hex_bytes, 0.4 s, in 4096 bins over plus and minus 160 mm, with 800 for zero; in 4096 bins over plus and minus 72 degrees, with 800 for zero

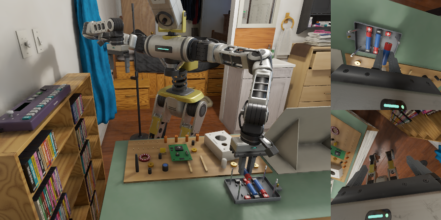R -235 242 1084, 0 100 0, -78 0 63, 110. L 266 475 578, 0 100 1, -100 0 -10, 17. Base. Camera 569, 0 40 92, 100 0 0

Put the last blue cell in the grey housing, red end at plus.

80080080080080080000080E7E39BF800800800E6F800800800
